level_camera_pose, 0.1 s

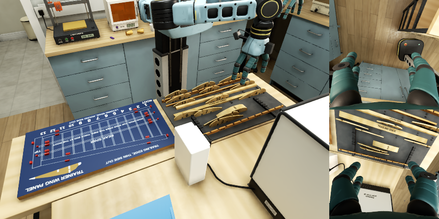R 287 395 639, 0 100 0, 79 0 61, 101, tips 19 -58 132, 19 59 132, -19 59 132, -19 -59 132. L 669 372 1199, 0 100 0, -83 0 -55, 112, tips 19 66 131, 19 -66 131, -19 -66 131, -19 66 131. Base. Camera 1482, -2 66 75, 100 3 0
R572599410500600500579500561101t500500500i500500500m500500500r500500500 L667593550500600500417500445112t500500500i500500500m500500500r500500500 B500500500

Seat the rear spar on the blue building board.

R572604408500600500566500575084t500511500i500490500m500490500r500510500
